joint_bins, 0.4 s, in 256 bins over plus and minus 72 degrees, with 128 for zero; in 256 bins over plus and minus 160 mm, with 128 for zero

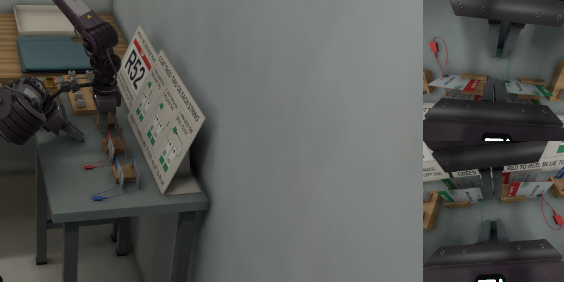R joints 49 20 -97 97 -6 -77 103, 477 33 17, 71 0 -71, 0 -100 0, 13. L joints 92 3 -124 66 -59 14 -23, 545 27 40, 1 0 -100, -1 100 0, 3. Torso joints 720. Base. Camera 200 -1716 1050, 32 81 -50, 95 -30 12

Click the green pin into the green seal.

128 128 128 128 128 128 128 0 125 133 129 140 130 119 133 10 128 128 128 128
